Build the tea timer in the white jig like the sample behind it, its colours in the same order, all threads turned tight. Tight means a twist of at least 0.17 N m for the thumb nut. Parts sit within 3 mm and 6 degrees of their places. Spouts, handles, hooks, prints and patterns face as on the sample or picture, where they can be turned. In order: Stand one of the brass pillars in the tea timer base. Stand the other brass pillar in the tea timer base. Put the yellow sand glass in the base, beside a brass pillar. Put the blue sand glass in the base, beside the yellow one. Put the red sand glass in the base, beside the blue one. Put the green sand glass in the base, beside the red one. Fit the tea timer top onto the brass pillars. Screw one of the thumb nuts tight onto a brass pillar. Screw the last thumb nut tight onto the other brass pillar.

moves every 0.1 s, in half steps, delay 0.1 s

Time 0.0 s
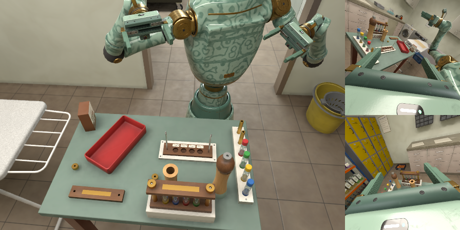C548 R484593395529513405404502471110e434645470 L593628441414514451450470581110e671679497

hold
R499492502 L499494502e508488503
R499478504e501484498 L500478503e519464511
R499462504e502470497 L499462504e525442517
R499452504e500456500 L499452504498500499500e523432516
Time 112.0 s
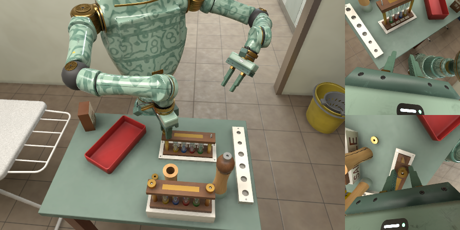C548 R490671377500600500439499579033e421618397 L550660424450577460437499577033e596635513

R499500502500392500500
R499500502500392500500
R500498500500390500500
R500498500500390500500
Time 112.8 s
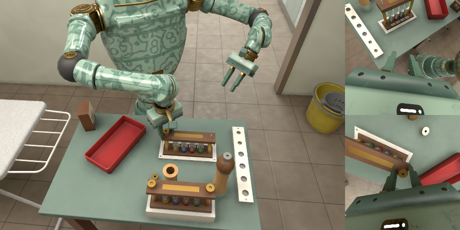C548 R490671377499600500420499440033e422610397 L550660424450577460437499577033e596635513

R500498500500390500500
R499500502500392500500
R497498500500392500500e497494500
R497498500500392500500
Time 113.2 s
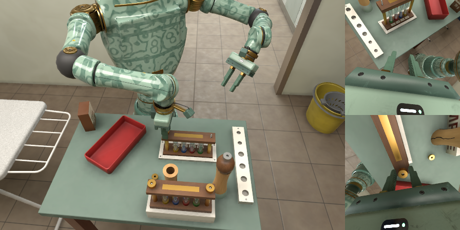C548 R490671377500600500502500400033e422606397 L550660424450577460437499577033e596635513

R499500502500392500500
R502500501500390500500
R502498501500390500500
R500498500502392501500
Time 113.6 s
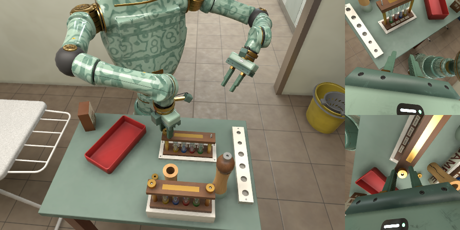C548 R490671377500600500575500434033e422604397 L550660424450577460437499577033e596635513

R497498500502392501500
R499498502500390500500
R499500502500394500500
R500500500500412500500
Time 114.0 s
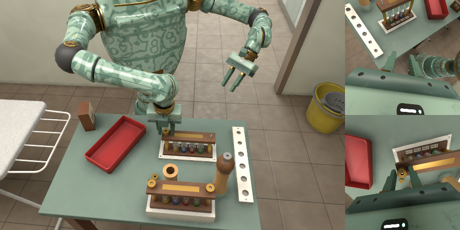C548 R490671377500600500599500510033e423601398 L550660424450577460437499577033e596635513

R500498500500440500487
R500498500500490500500
R500500503500540500500
R502500501500578500500
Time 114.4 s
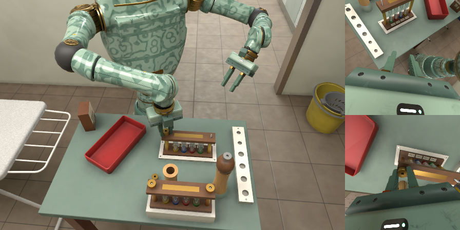C548 R490671377499600500598500521023e423601398 L550660423450577460437499577033e596635513

R502500501500600500500
R502500501500608500497
R502500501500610500500
R502500501500610500500e497518498
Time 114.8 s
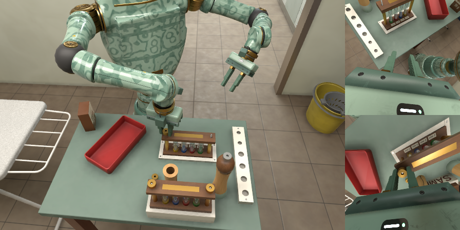C548 R490671377499600500584501446023e423603398 L550660423450577460437499577033e596635513

R502500501498610499500
R502500501498612499500
R502500501500606500500
R502500501500580500500
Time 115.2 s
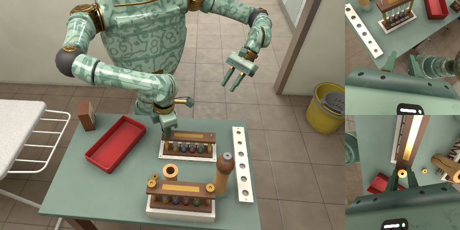C548 R490671377499600500519500402023e422606397 L550660424450577460437499577033e596635513

R502500501500552500500
R502500501500540500500
R502500501498538499500
R502500501498538499500
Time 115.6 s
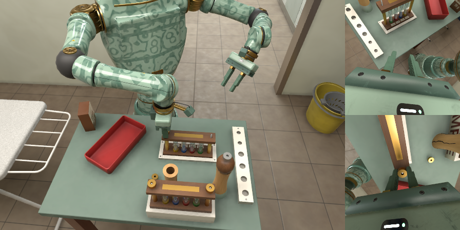C548 R490671377499600500484500401023e422607397 L550660424450577460437499577033e596635513

R502500501500538500500
R502500501500536500500
R502500501500536500500
R502500501500538500500
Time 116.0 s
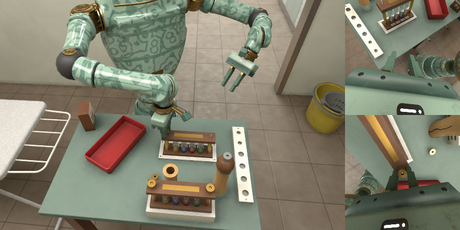C548 R490671377500600500461500408023e421608397 L550660424450577460437499577033e596635513

R502500501500538500500
R502500501500536500500
R502500501500542500500
R502500501500568500500
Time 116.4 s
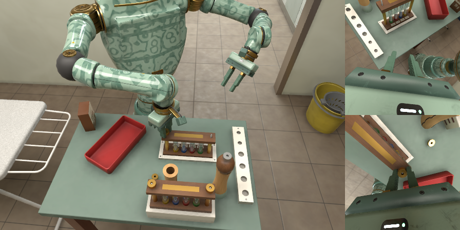C548 R490671377500600500437500422023e421609397 L550660424450577460437499577033e596635513

R502500501500590500500
R502500501500576500500
R502500501500552500500
R502500501500540500500
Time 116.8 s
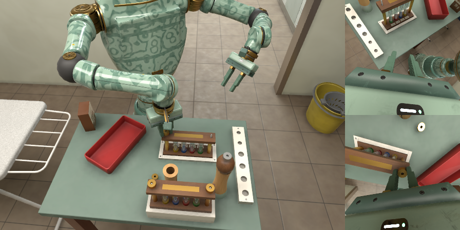C548 R490671377500600500405500470023e421611397 L550660424450577460437499577033e596635513

R502500501500538500500
R502500501500538500500
R502500501500542500500
R502500501500568500500e500518500
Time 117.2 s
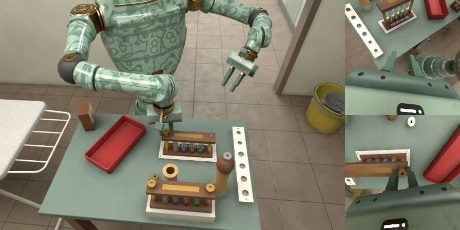C548 R490671377500600500400500499023e421612397 L550660424450577460437499577033e596635513

R502500501500596500500
R502500501500608500500
R502500501500610500500
R500500503500610500500
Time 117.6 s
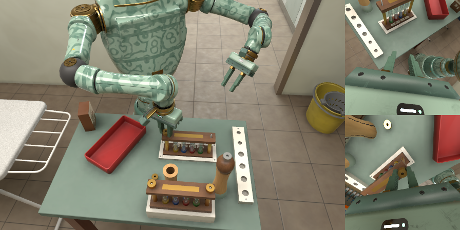C548 R490671377500600500427500569023e421617397 L550660423450577460437499577033e596635513

R500500503500610500500
R500500500500610500500
R500500500500610500500
R500500500500610500500
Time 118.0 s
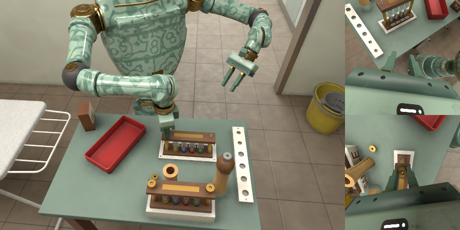C548 R490671377500600500502500600023e421621397 L550660424450577460437499577033e596635513

R500500503500606500500
R499500502500588500500
R500500500500566500500
R500500500500536500500e505516503
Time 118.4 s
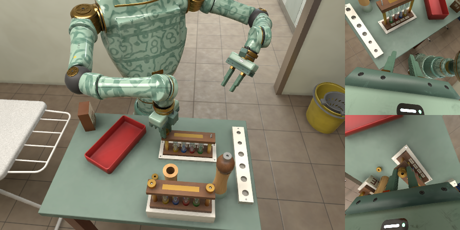C548 R490671377500600500564500577023e422625398 L550660424450577460437499577033e596635513

hold
hold
R499500502500500500500
hold
R499500502500496500510
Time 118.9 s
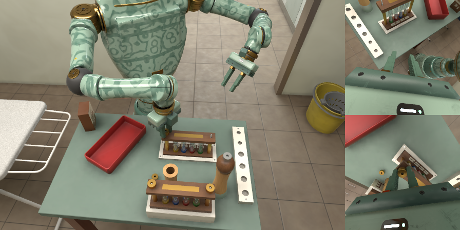C548 R490671377500600500568500574023e422626398 L550660423450577460437499577033e596635513

R500500503500474500500
R500500500500448500500
R500498500500422500500
R500498500500402500500
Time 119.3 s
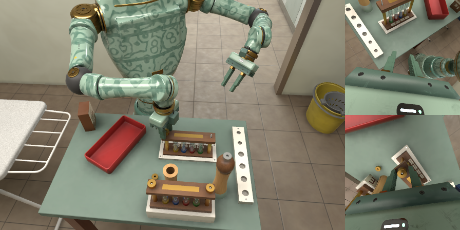C548 R490671377499600500544500590033e422625398 L550660424450577460437499577033e596635513

R500498500500392500500
R499498502500392500500
R499498502500392500500
R500500500500392500500
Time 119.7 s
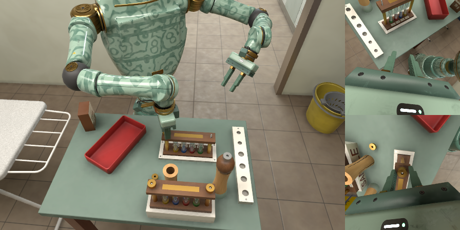C548 R490671377499600500456499590033e421619397 L550660424450577460437499577033e596635513

R500500500500392500500
R500498500500390500500
R499498502500390500500
R499498502500392500500
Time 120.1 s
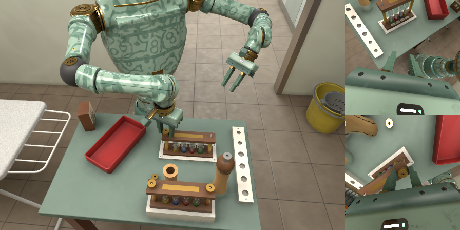C548 R490671377499600500407499538033e421615397 L550660423450577460437499577033e596635513

R499498502500392500500
R500498500500392500500
R500500500500392500500
R499500502500392500500
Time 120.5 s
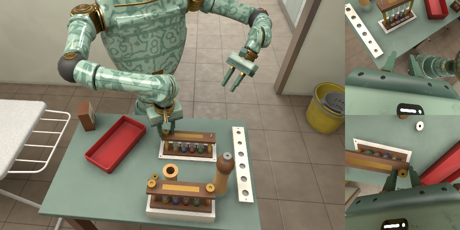C548 R490671377499600500410499457033e421611397 L550660424450577460437499577033e596635513

R499498502500392500500
R500498500500392500500
R500498500500390500500e503496500
R500498500500390500500
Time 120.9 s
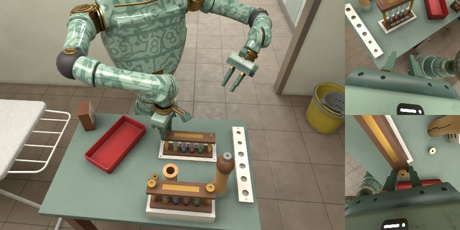C548 R490671377499600500471500404033e422607397 L550660424450577460437499577033e596635513

R499500502500392500500
R499498502500392500500
R499498502502392501500
R500498500502398501500
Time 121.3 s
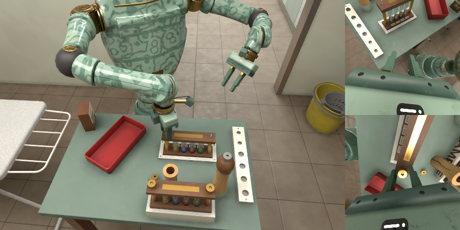C548 R490671377499600500559500420033e422604397 L550660424450577460437499577033e596635513

R500500500500422500500
R499500502500448500500
R499498502500462500500
R500498500500466500500
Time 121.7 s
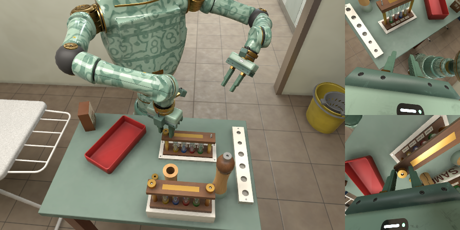C548 R490671377499600500589501455033e422603397 L550660424450577460437499577033e596635513

R500500500500464500500
R499500502500460500500
R499500502500434500500
R500498500500410500500
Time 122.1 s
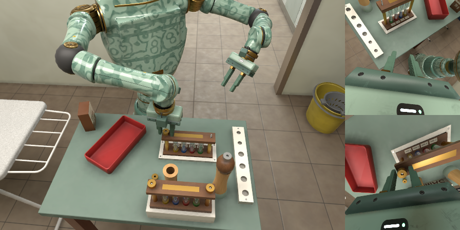C548 R490671377500600500600500491033e423602398 L550660424450577460437499577033e596635513

R502498501500414500500
R499498502500440500487
R499498502500490500500
R502500501500540500500
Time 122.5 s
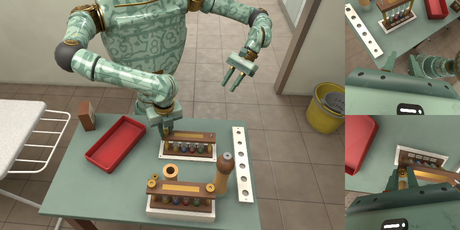C548 R490671377500600500594500534023e423601398 L550660423450577460437499577033e596635513

R502498501500578500500
R502498501500600500497
R502500501500608500500
R502500501500608500500
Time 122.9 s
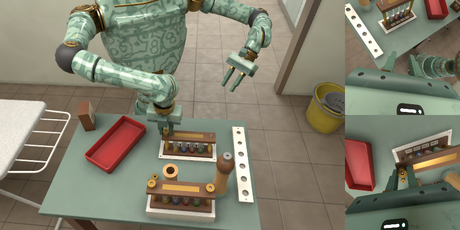C548 R490671377499600500593501463023e423602398 L550660423450577460437499577033e596635513

R502500501500608500500
R500500500500604500500
R500500500500578497500
R502500501498552499500
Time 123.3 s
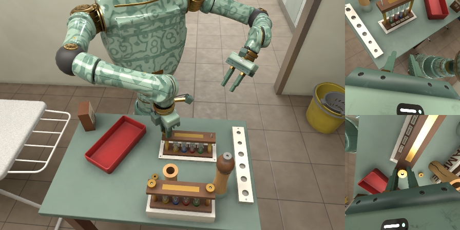C548 R490671377500600500545500411023e422604397 L550660424450577460437499577033e596635513

R502498501500538500500
R502500501500536500500e498514499
R502500501500536500500
R500500500500536500500
